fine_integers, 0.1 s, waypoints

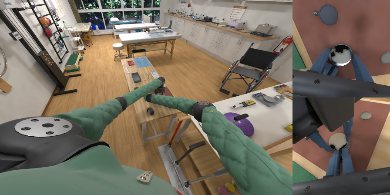R 885 291 17, 75 -9 -65, -12 -99 0, 7. L 929 289 20, 0 0 -100, 36 -93 0, 53. Camera 138 43 834, 61 32 -72, 46 -89 0
88455,29089,1738,28022,-1734,12915,730,92858,28888,2032,-30862,-5792,51,5322

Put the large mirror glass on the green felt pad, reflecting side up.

88413,29100,1360,28103,-1716,12742,662,92873,28919,1746,-30796,-6198,61,5322
